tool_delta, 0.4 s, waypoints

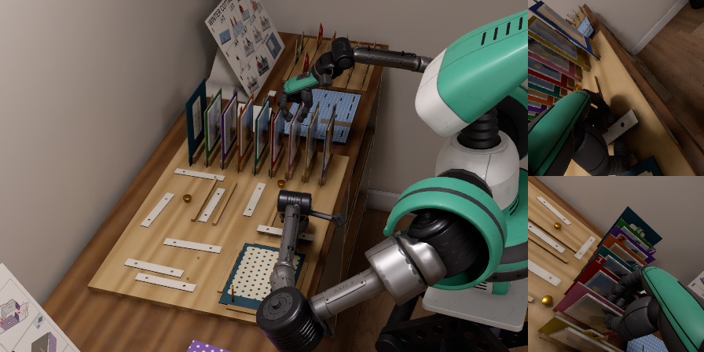R 85 944 1530, -3 100 1, -96 -3 27, 15, tips 15 32 125, 24 62 125, 6 61 125, -10 40 67, -21 39 60. L 81 1103 1233, -15 99 5, -27 1 -96, 18, tips 17 -24 107, 17 -70 107, 6 -44 74, -10 -40 66, -22 -39 60. Base. Camera 1923, 0 60 80, 100 0 0

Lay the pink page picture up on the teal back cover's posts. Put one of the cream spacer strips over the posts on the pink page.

R500500500500500500488t500506500i500495500m500494500r499500500l500500500 L500500499500499500493t501495500i501505501m500500500r500499500l501500500 B500500500
